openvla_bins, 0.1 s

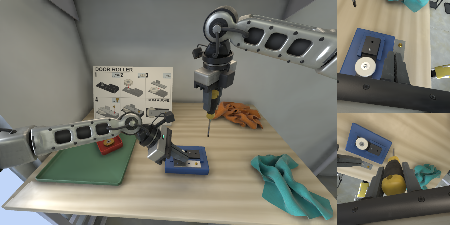R 133 -26 421, 11 76 64, 79 -46 41, 33. L 49 145 447, 77 55 33, -5 56 -82, 2. Base. Head -9 34. Camera 470, 0 -82 -57

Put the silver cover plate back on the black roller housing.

128 128 128 128 128 128 53 130 121 139 128 128 128 1 128 128 128 128 128
